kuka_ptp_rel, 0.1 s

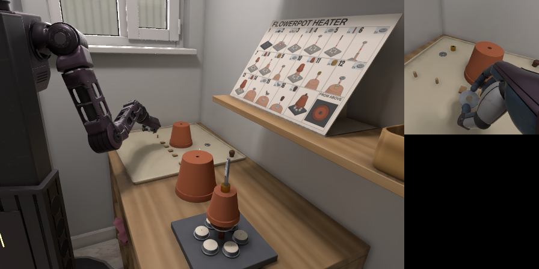R joints -13 16 17 112 -5 -62 77, 408 -374 876, 49 14 -86, 29 -96 0, 16, tips 14 18 92, 14 55 93, 6 38 53, -8 36 48, -18 35 43. Torso joints 776. Base. Camera -762 -467 1319, 92 -13 -37, -12 -99 5

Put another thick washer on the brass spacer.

PTP_REL {A1 -2.98, A2 0.03, A3 2.47, A4 3.24, A5 0.82, A6 -1.37, A7 0.69}
GRIP(0.7)
